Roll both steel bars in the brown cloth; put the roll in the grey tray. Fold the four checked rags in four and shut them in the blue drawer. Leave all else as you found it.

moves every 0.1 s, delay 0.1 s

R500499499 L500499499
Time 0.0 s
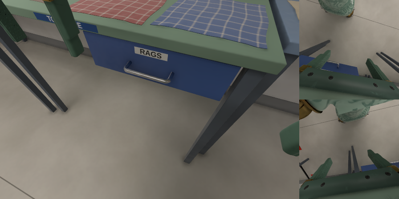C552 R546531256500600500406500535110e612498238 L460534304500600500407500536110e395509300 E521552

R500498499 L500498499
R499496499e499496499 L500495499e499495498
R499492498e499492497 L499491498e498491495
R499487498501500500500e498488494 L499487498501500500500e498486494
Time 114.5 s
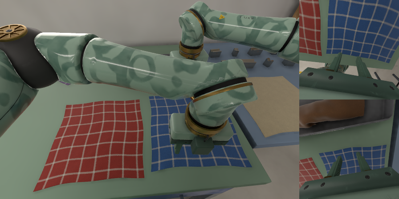C548 R534591350500600500599500511044e589534307 L528592286500600500600500499044e455532299 E495548

R504517494 L523516499
R503516497 L515515501
R501512499 L509511501
R500505499 L504506500
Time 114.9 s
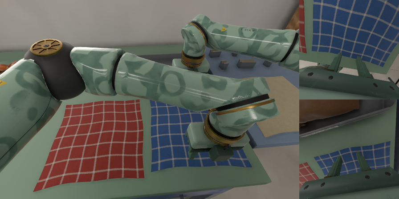C548 R535598348499600500600501505044e593538305 L537599286499600500600501505044e465536297 E495548

hold
L500500500
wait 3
L500499500
L500499501
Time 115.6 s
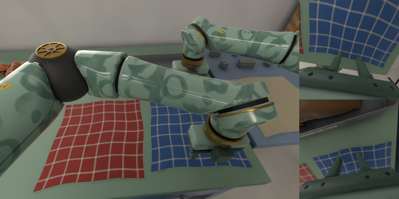C548 R535599348499600500600501505044e593539306 L538600286500600500600500505044e467537297 E495548

hold
hold
hold
R501503500 L500504499
R502507500500501499500 L500508498
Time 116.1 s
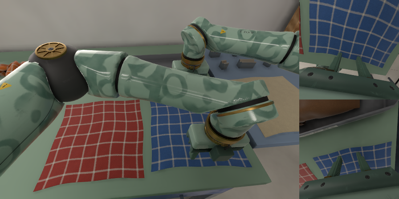C548 R535599348499600500600501505044e593539306 L538600287500600500600500505044e467537297 E495548

R503512501 L500511498
R503513501 L500512498500500499500
R503510500 L501510498
R502507500 L500507499
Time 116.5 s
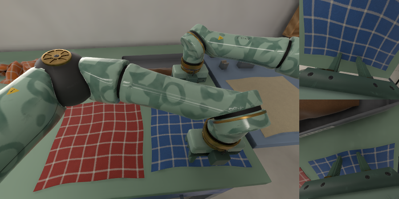C548 R536604348500600500600500504044e593541306 L538605286500600500600500505044e467540297 E495548

R501505500 L500505499
R500504500 L500504499
R500503499 L500503500
R500503499 L500504500
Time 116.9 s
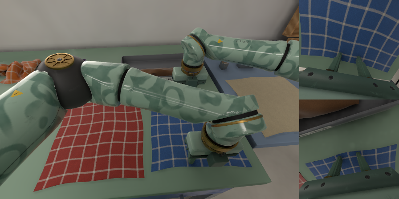C548 R537606349500600500600500504044e593543306 L538607286501600500600499505044e467541297 E495548

hold
hold
R500503499500500499490 L500504500500500500490
R500503499500500499490 L500504500500500500490
R500503500499500499490 L500504500500500500490
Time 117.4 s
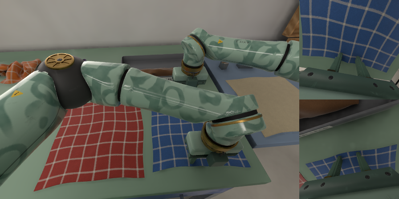C548 R537606349500600501600500504043e593543306 L538607286501600500600499505034e467541297 E495548

R501503500499500500490 L500504500500500500490
R501503500500500500490 L500504500500500500490
R501503499500500499490 L500504500500500501490
R501503499500500499490 L500504500500500501492
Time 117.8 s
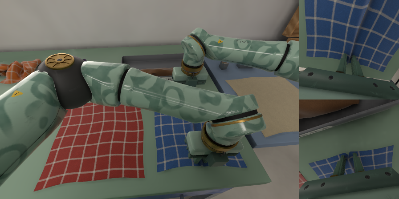C548 R537606349500600500600500504024e593543306 L538607286501600500600499505015e467541297 E495548

R501503500500500499493 L500504500500500500492
R501503500500500500493
R501503500499500500495 L499504500
hold
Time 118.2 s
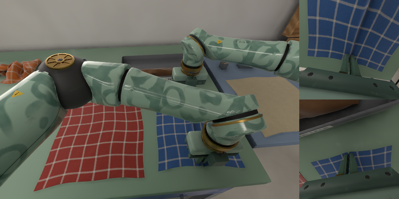C548 R537606349500600501600500504005e593543306 L538607286501600500600499505005e467541297 E495548

R500503500500500499500
hold
hold
hold
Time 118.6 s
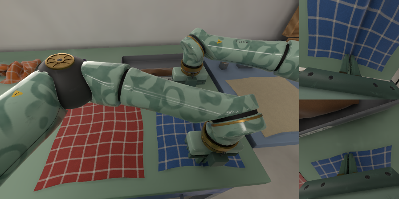C548 R537606349500600501600500503002e593543306 L538607286501600500600499505005e467541297 E495548

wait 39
R501500500 L499501500
R501497500 L499497500
R500492500 L500492499500501501495
R500487499500499500500 L500487499
R500483499 L500484499
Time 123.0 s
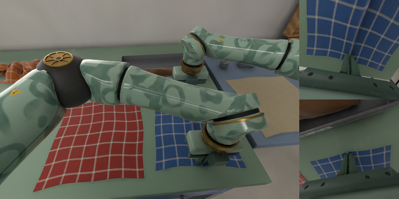C548 R537604348500600500600499504002e593542305 L538605286500600500600500504002e467540296 E495548

R500480500 L501481499
R500476500499500500500 L501477499
R501474500 L501474499
R502472500 L501472498
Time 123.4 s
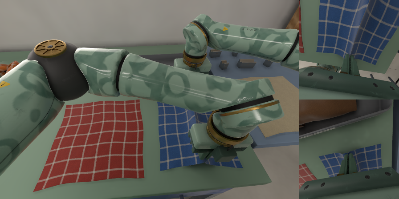C548 R537596348500600500600500504002e593537305 L538597286500600500600500504002e467535296 E495548

R502472500 L502472499
R501472500 L502473498
R501472500 L502473498
R501472500 L501473498
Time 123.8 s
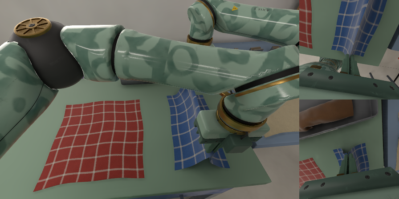C548 R538584349500600500600500504002e593530305 L539585286500600500600500504002e467527296 E495548

R501473501 L501473499
R501479501 L501478499
R501485501 L501485499
R500492500
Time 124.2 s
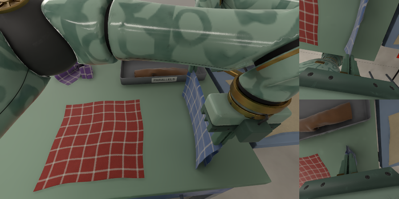C548 R538573349500600499600500505002e593524304 L539574286500600500600500504002e468520294 E495548

L500498498
hold
L500500499
hold
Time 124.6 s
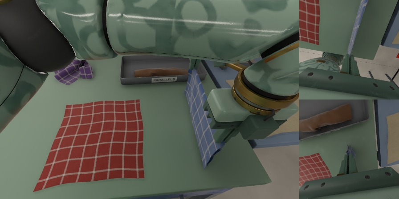C548 R538571349500600499600500505002e593523304 L539572285500600500600500504002e468519293 E495548

hold
hold
hold
hold
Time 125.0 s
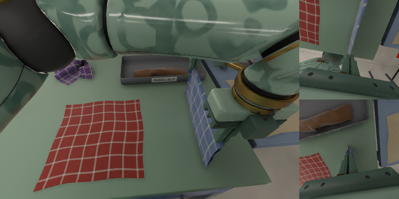C548 R538571349500600499600500505002e593523304 L540572286499600500600500504002e468519293 E495548

hold
hold
hold
hold
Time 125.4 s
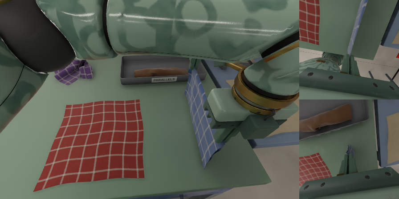C548 R538571349500600499600500505002e593523304 L540572286499600500600500504002e468519293 E495548

R497500496501499501500 L499500495499499500500
R492500491501498501500 L499500490499498500500
R486500487501497500500 L496501486500496499500
R482502486501497500500 L493503485500496499500
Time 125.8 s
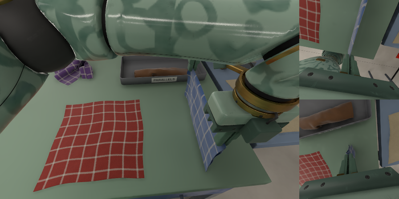C548 R536571346500600500600500506002e593523303 L539572283500600500600500506002e468519293 E495548

R479508490 L487507489
R478513495 L483512493
R479516497500499500500 L481515496
R480517498 L480517497
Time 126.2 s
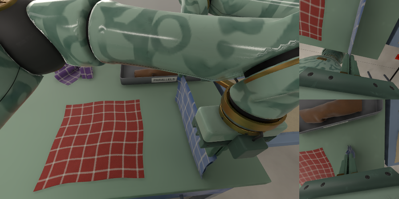C548 R528575342500600500600500509002e589525305 L533576279501600500600499509002e463522296 E495548

R481518499 L481518497
R482519499 L482519498
R482519499 L482519498
R482519498 L482519497e485516505
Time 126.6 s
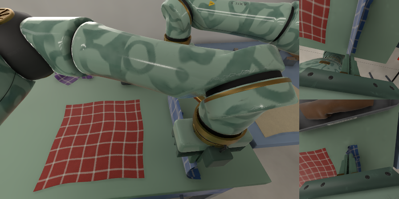C548 R520583342500600500600500509002e583529308 L526584279501600500600499509002e456526298 E495548

R482519498 L483519497
R483519499 L483519498
R483518499 L483519498
R483518498 L483519498
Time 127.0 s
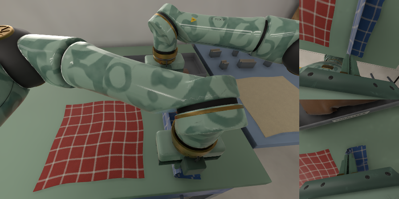C548 R512591341500600500600500509002e577534310 L518592278501600500600499509002e450532300 E495548

R485516498 L485516498
R488513499 L488513498
R490510499 L490511498
R491509499 L491510498
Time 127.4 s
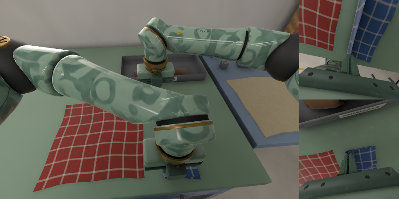C548 R506597341500600500600500509002e572538311 L513598277501600500600499509002e444536301 E495548

R491509499 L491509498
R491508499 L491509498
R491508499 L491510498
R492508499 L491509498
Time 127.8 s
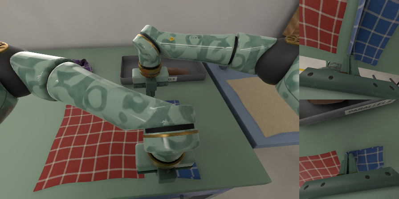C548 R503601340500600500600500509002e568541312 L509602277501600500600499509002e441539301 E495548

R493506499 L493507499
R495504500 L495505499
L497504500
hold
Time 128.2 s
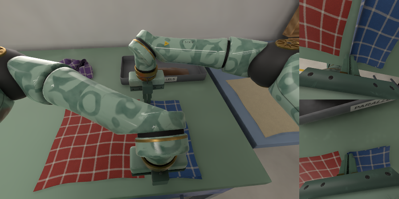C548 R500604340500600500600500509002e565542312 L506605277501600500600499509002e438540301 E495548

hold
L500500499
R499500500501500501511 L500500499500500500511
R498500500 L499500499
R497499499500500500500 L497499499
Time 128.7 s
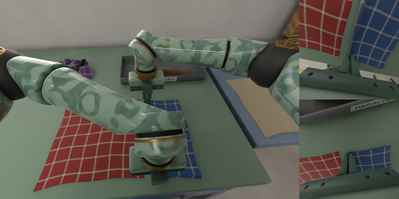C548 R500604340500600501600500509012e565543312 L506605277501600500600499509014e438541301 E495548

R495499498 L495499499
R494499498 L494499499
R494499499 L494499499
R494499499 L494499499
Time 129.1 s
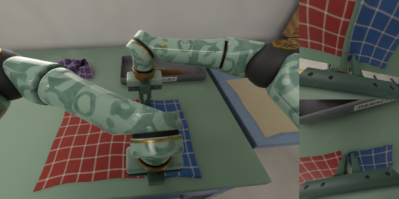C548 R498604340500600501600500509013e564543312 L504605276501600500600499509013e436540301 E495548

R493499499 L493499499
R494499499 L494499499
R495499499 L495499499
R497499499 L497499500
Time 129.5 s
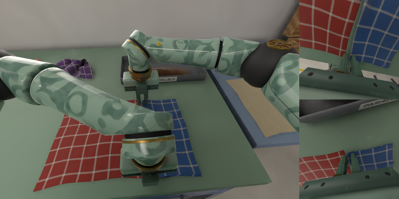C548 R495603340500600500600500509013e561543312 L501605276501600500600499509013e433540300 E495548

L498500500
hold
hold
hold
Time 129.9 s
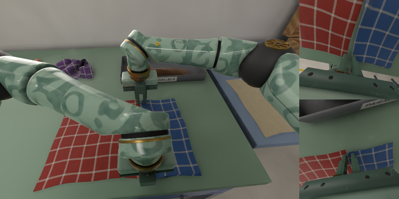C548 R494603340500600501600500509013e560543312 L500605276501600500600499509013e432540300 E495548

R499494499500500500531 L498493499500499501531
R498487499 L494487499
R500482497500499500500 L489482499
R503481494 L482481500500499500500
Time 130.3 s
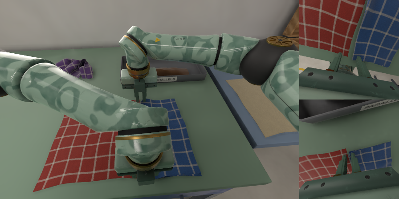C548 R494600340499600501600500509013e560541312 L499601276500600500600500510044e431538300 E495548

R508485492 L472484504
R511489490 L462488507
R513493489 L455491510
R513495489 L451494511
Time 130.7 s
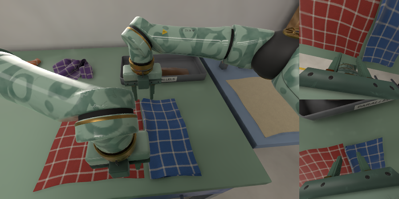C548 R498594336499600501600500510044e564537312 L485595278500600500599500511044e418533297 E495548

R514496488 L450495511
R515496487 L450495511
R514496486 L450495512
R512497485 L451496513
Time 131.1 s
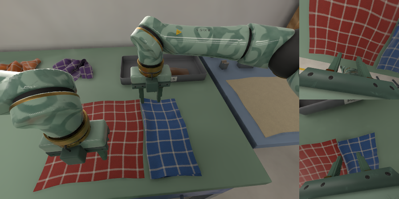C548 R504593331499600501600500510044e572536311 L464593283500600500599500511044e394531284 E495548

R510498482 L453496519
R508498477 L457496525
R504498467e506505499 L464497534
R498498457 L471498541
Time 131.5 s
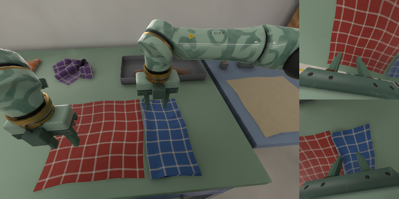C548 R508592322500600501600500510044e578536310 L445591293500600500599500511044e379530268 E495548

R491499453 L478499546
R485499451 L485499548
R479501453 L494501547
R474502456 L501503545
